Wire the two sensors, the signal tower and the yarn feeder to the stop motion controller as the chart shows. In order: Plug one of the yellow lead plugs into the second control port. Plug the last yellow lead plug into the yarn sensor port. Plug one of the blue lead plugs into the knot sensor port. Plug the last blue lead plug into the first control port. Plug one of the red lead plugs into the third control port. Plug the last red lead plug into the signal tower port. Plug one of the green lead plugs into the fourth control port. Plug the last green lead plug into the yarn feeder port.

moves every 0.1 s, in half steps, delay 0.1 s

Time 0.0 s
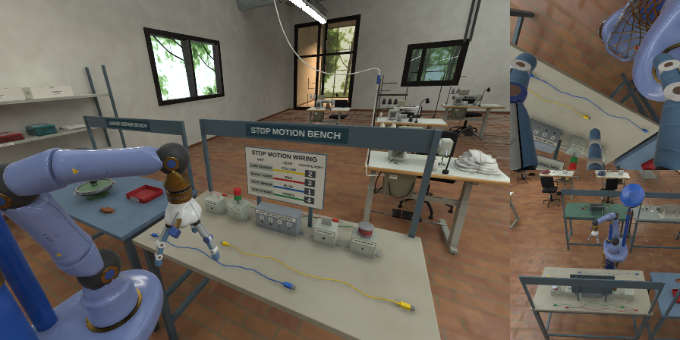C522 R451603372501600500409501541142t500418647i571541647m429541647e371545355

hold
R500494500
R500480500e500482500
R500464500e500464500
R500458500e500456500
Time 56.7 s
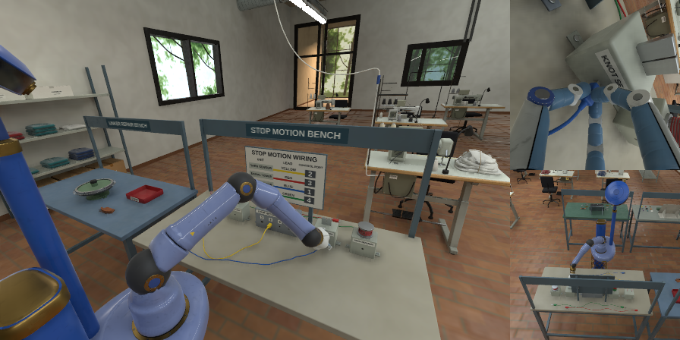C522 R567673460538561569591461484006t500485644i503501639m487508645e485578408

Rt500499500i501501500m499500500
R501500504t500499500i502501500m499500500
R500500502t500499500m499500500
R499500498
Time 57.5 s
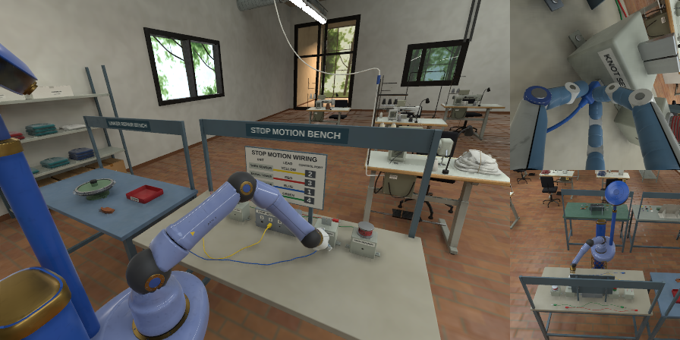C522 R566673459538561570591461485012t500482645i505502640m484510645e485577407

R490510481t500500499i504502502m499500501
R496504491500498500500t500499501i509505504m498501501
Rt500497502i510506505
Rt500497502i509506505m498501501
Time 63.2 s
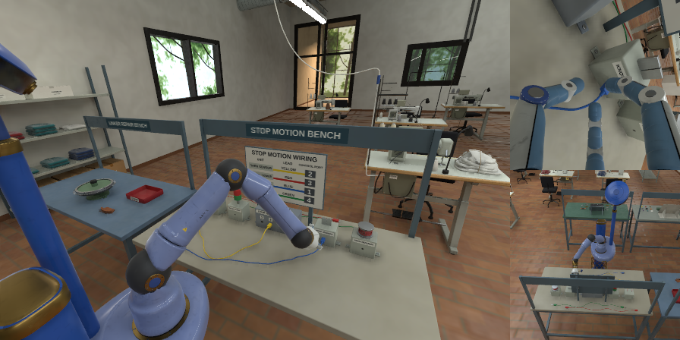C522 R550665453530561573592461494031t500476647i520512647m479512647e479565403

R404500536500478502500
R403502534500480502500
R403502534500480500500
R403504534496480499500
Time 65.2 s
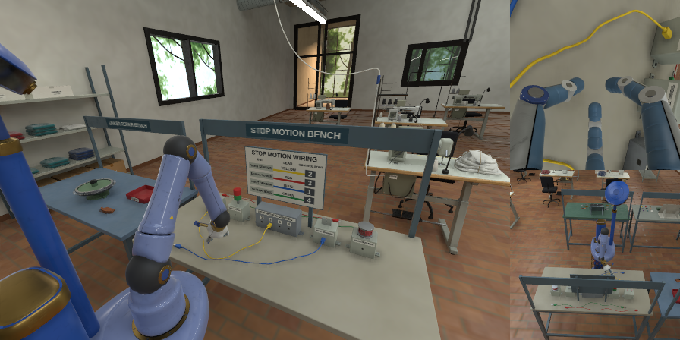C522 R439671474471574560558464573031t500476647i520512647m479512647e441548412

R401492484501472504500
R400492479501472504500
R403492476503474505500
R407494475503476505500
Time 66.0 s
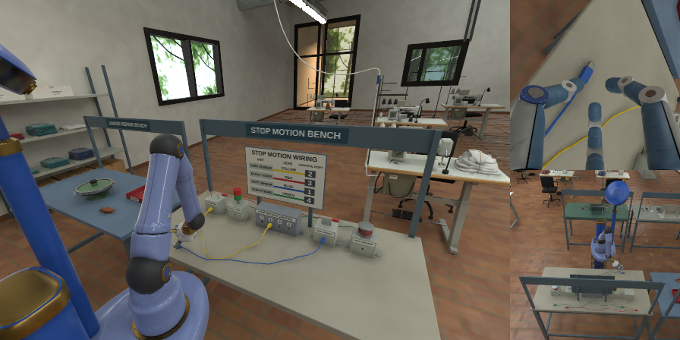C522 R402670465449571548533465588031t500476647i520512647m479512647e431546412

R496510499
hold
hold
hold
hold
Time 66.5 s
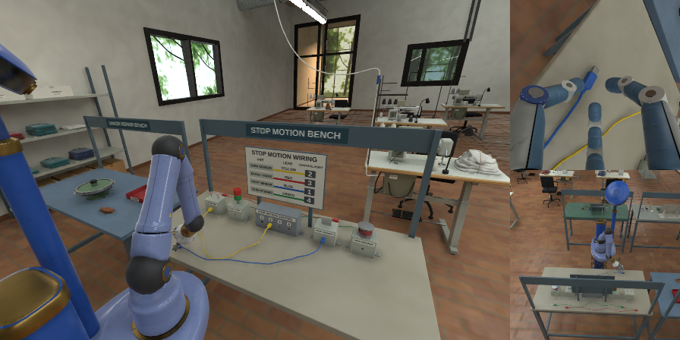C522 R401672465448571548532465588031t500476647i520512647m479512647e431548415

hold
R500502502500496500500
R499506506500490500500e498508510
R495510513500482500500
R492514517500476500500
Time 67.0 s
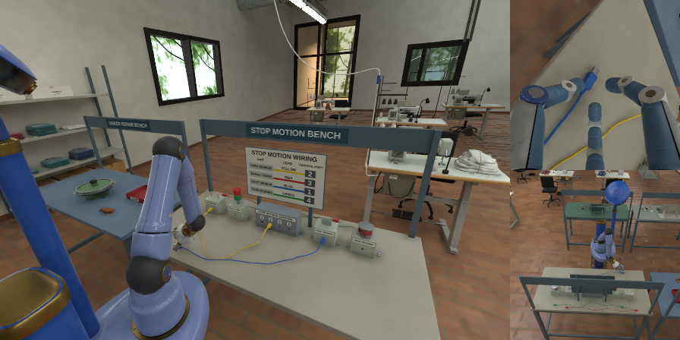C522 R401673465445571545528465589031t500476647i520512647m479512647e431549416

R492518517500474500500
R494520517500476500500
R495522513500480500500
R494522509500488500500
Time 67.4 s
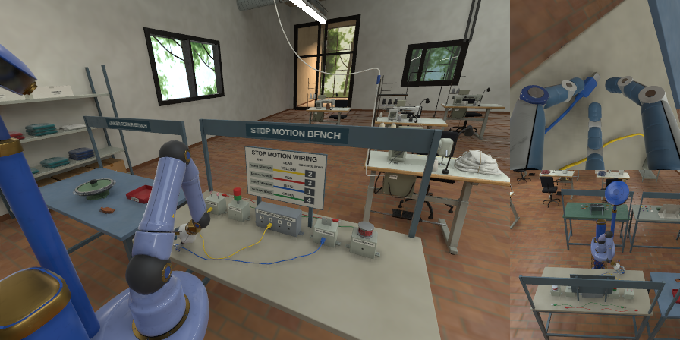C522 R399677469438571534511465593031t500476647i520512647m479512647e433554422

R495520505500494500500
R495518503
R498512501
R500510500
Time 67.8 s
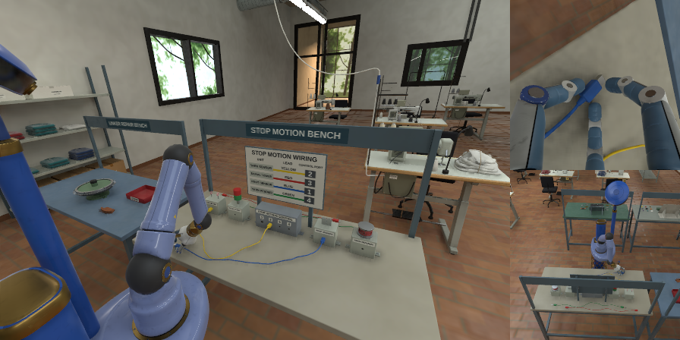C522 R397680470436571531507465593030t500478646i520512647m479512646e434558426

Rt500497501
hold
Rt500495502
Rt500494502
Rt500498502i497498500m500498501
Rt500505502i492495500m505495501
Rt500504501i497499499m505496500
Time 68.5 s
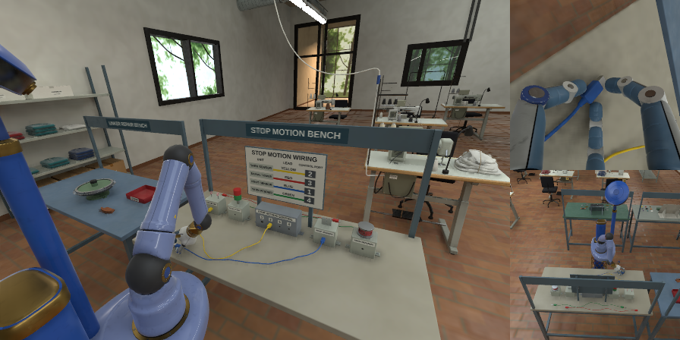C522 R397681469436571531507465593027t500480645i519511647m481512646e434559426

Rt500508497i487492493m512492494
Rt500516491i476486484m522485485
Rt500522487i471483478m529481478
Rt500520488i479488485m526481480
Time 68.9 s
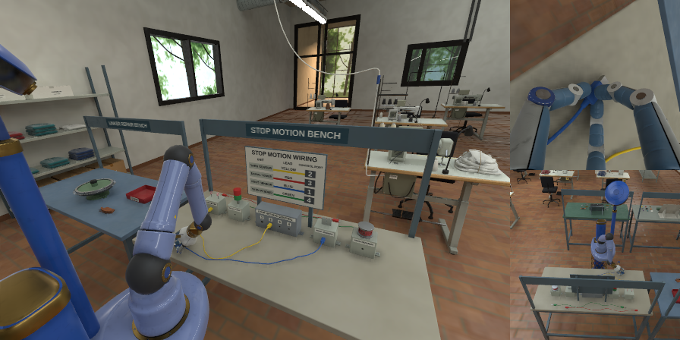C522 R397681470436571531507465593009t500486644i507504641m487510645e434559427

R500500500i481489486
Rt500520488i483491489
Ri484491489
Rm526481479
R502498500
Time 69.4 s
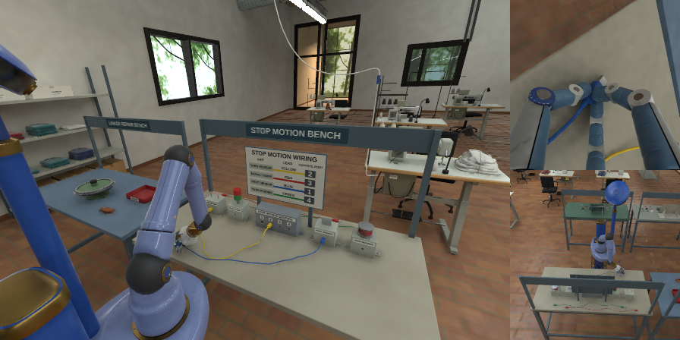C522 R397681470436570531507465593007t500486644i504502640m487510645e434559426

R502490500500502498500
R502480499499508498500m525480479
R504468499497512495500t500518489i488493492m522481482
R511460499496518493500t500514493i494497497m517483487
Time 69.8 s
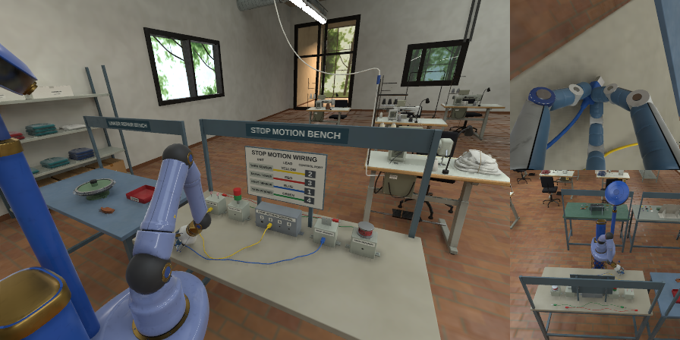C522 R398679470438571533509465593006t500486644i503501640m487510645e433557424

R519456499496526493500
R529458499494530490500m517483487
R537460499492530490500t500515492
R548464499494532492500
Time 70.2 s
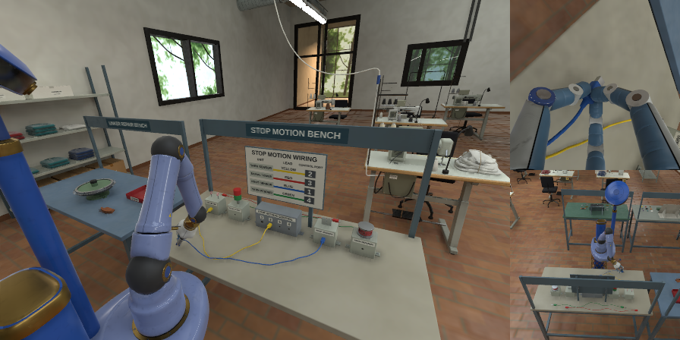C522 R402670470449576540523467592007t500485645i503501640m487509645e430547414

R558468500493532494500t499517491i493497496m518482486
R566472500493532494500t499515491i495498497m516482486
R572478501495532495500t499515491
R580482501495532497500t499517490i494497496m518481485
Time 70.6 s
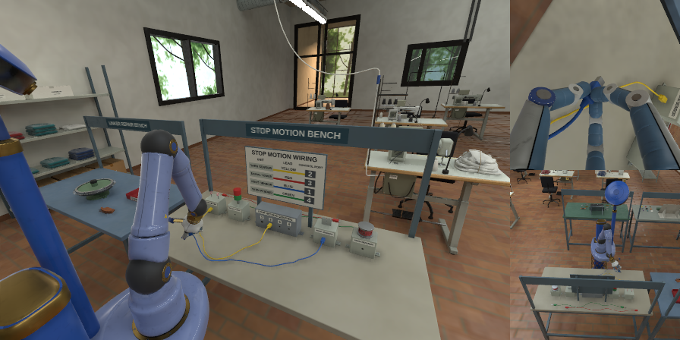C522 R415663470463580546543471585007t500485645i503501640m487509645e430541403

R586484501497534497500t499516491i496498497m517482486
R592486502499534498500t499516491i496498498
R592490502500532500500t499517490i495497497m518481485
R594494503502532500500t499516491i497498499m517481486
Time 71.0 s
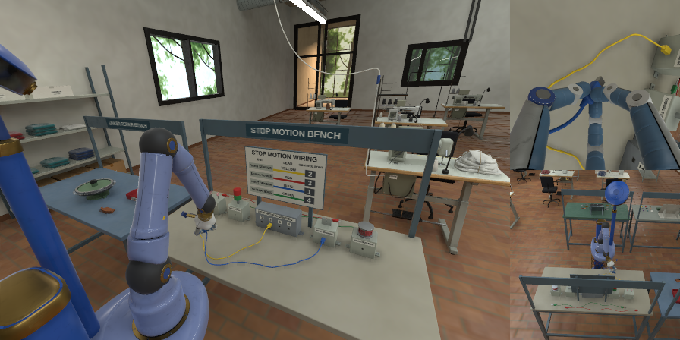C522 R434660471477582552562472573007t500485645i503501640m486508645e432539398

R594498505504534499500t499516491
R592502504504534499500t499517491
R590504504506532500500t499519489i495497497m520479483
R587506505510532500500t499521487i492496495m522478480e515514522
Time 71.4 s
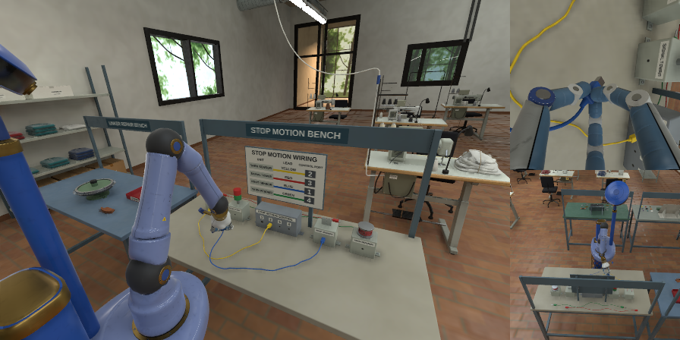C522 R454660472490581558578471555007t500485645i503501640m486508645e437540399

R585510507513532499500t499524485i490494493m525477477
R578514509513532497500t499524485
R574516510515532498500t499524485
R565518510515532498500t499524485i491495494m525476477
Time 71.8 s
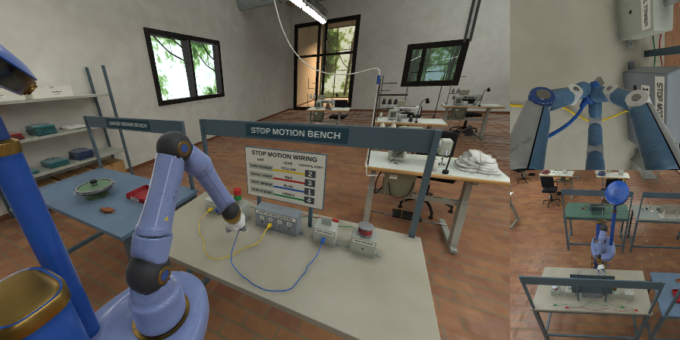C522 R473662474504576565589468533006t500486645i503501640m487508645e441544405

R557520512516532496500t499524485
R547522512518532494500t499524484
R538522514518530492500t499524485i492495495
R528522513515528491500t499523485m525476476
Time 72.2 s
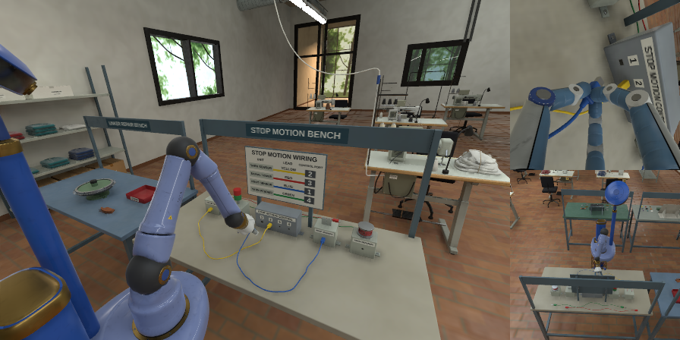C522 R486666476521568570593464507006t500486645i503501640m486508645e443550414

R518520511512524493500t499523485
R508514508510516494500t499523485i493495495
R503508505507510496500t498523485m525475476
R501504502t498521487i496497498m523476479
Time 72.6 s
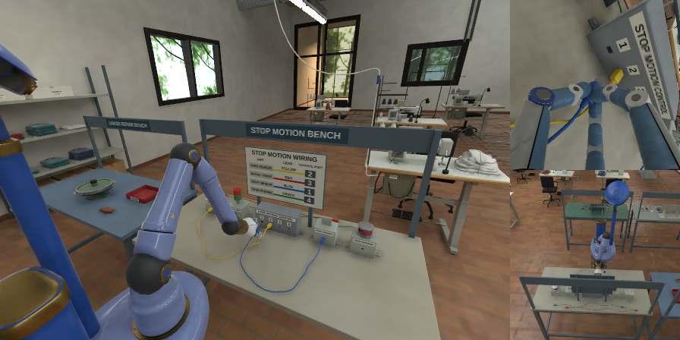C522 R492670479536560571591460488006t500486645i503501640m486508645e440557423

Rt498516491i502500502m518479485
Rt498517490m518479484
Rt498518489
Rt498518489
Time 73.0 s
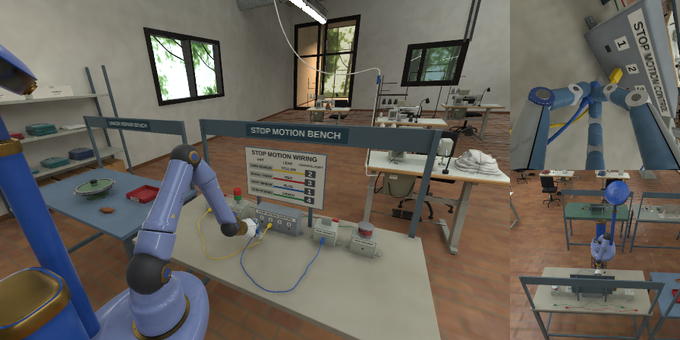C522 R492670479538559571590459485007t500485645i504501642m486508646e440558424

R500500502t498518489i499499499
R500502508t498518490m518479484
R501504521t498518490e493510513
R502506533502498499500t498518490
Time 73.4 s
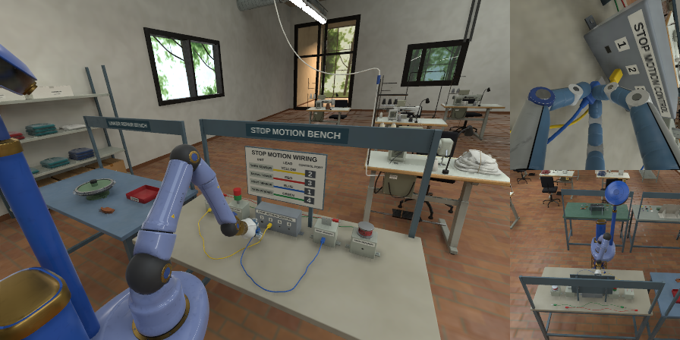C522 R492671480538558571590459485008t500486645i505502642m486508645e440558425

R504510540t498518490
R506510541t498518490
R503508536502500499500t498519489i497498498m519479483
R502506525t498518489i498499498
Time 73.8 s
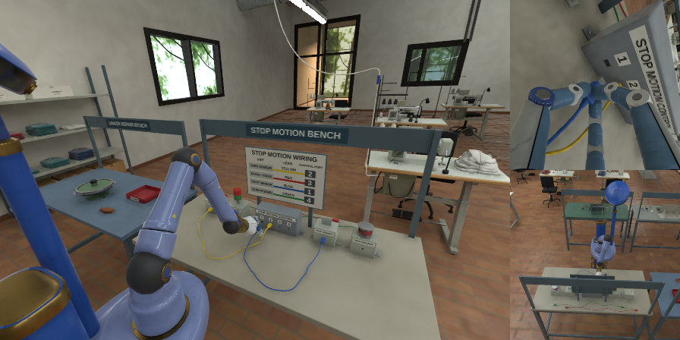C522 R493673488538558572590459485008t500486645i505502642m486508645e439562428

R502504515t498518490i498499499m518479484
R500500506t498518490
Rt498518490
Rt498518490
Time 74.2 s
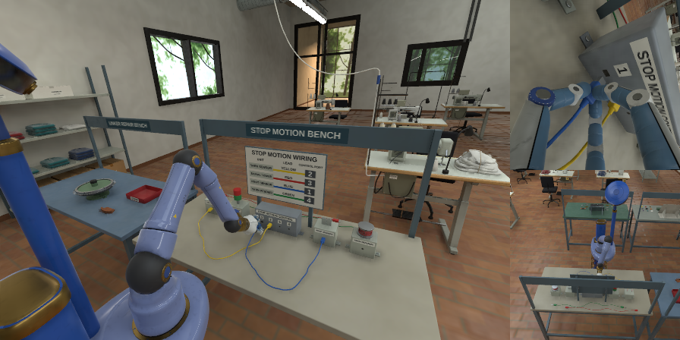C522 R493674492538557573590459485008t500486645i505502642m486508645e439564430

Rt498518490
Rt498517490
Rt498517490
R501500502t498518490
R503498505498498500500t498518490
R504498509496498501500t498517490
R505496512495500503500t498517490
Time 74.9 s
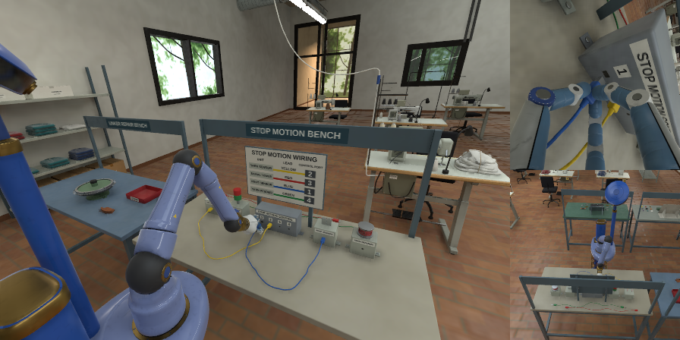C522 R493674492538557573590458486008t500486645i505502642m486508645e439564430

R506498510495500503500t498517490
R506500510t498517490
R506500510t498517490
R504500509t498517490
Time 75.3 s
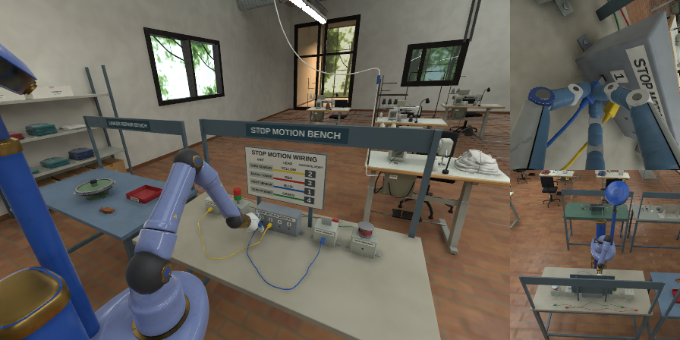C522 R495673495537560571590459487008t500486645i505502642m486508645e440563429

R504500509t498517490
R505500512t498517491i495498496m518480485
R505500512t498519489i492496494m520479482
R506500510t498521487i489495492m523478480
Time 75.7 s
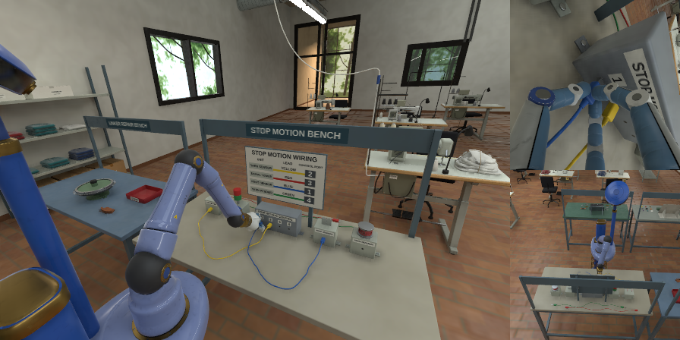C522 R496673496537560571590459487007t500485645i505501642m486508645e441564430

Rt498523485i487493490m526477476
R502500507t498523485i488493491m526477477
R502500507t498522486m525477478
Rt498521487m524478479
R500500500500500500500t498522487
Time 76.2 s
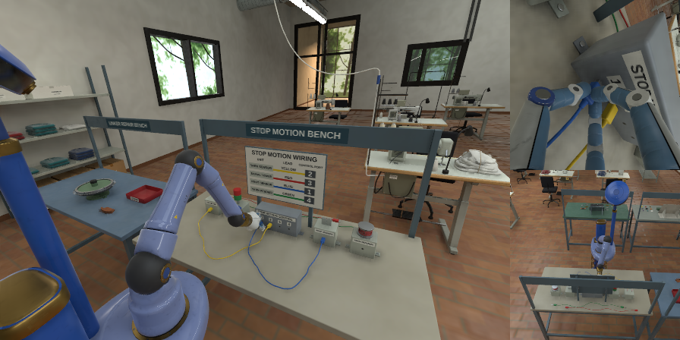C522 R496673497537560571590459487006t500486645i503501640m486508645e441564430

Rt498522486m525478478
Rt498523485i489493492m525477477
Rt498523485
R500500500t498522486m525477478
Rt498522486i490493492
Rt498522486
Rt498522486
Rt498522486
R501500502t499512494i495496497m514488491
R501500504t500501500i499500500m501500500
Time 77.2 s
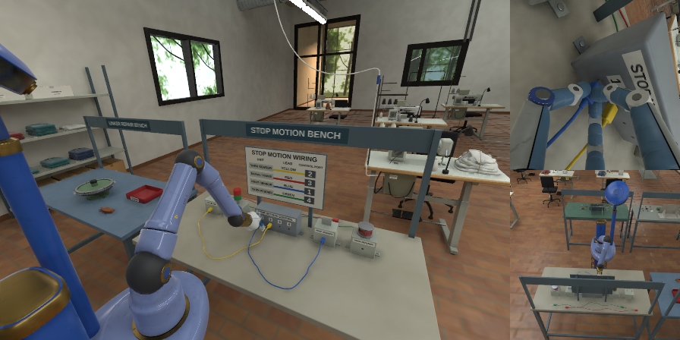C522 R496673497537560571590459487006t500486645i503501640m486508645e441564430

R503500505t500499500i501501500m499500500
Rt500499500i502501500m499500500
Rt500498499i503502500m499500499
R501500502
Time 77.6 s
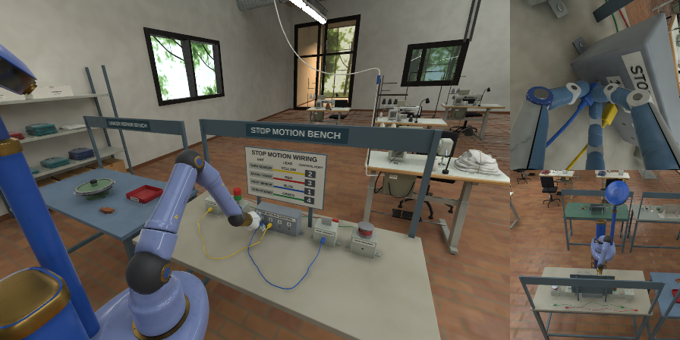C522 R496673497537560571591459487010t500483645i504501640m484510646e441564430

Rm499500499
R500500500
hold
R499500498
hold
